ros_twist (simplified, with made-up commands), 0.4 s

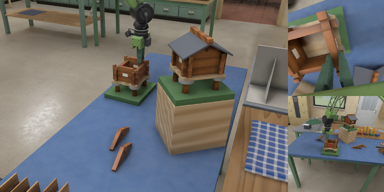R 868 279 139, 0 0 -100, 46 89 0, 13. Base. Camera 808 -998 676, 5 87 -49, 100 -5 2

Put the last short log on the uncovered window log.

twist: {linear: {x: 0.000, y: 0.000, z: -0.012}, angular: {x: 0.00, y: 0.00, z: 0.00}}
gripper: {position: 0.000}
cmd_vel: {linear: {x: 0.000, y: 0.000}, angular: {z: 0.000}}
